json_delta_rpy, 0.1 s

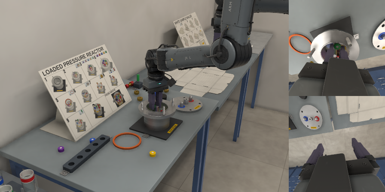R 200 -270 1100, 0 0 -100, 0 -100 0, 94. L 341 123 909, 0 0 -100, -52 -86 0, 22. Base. Camera -163 1183 1510, 42 -80 -43, -88 -47 1

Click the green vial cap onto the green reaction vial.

{"left": {"grip": 0.39}}
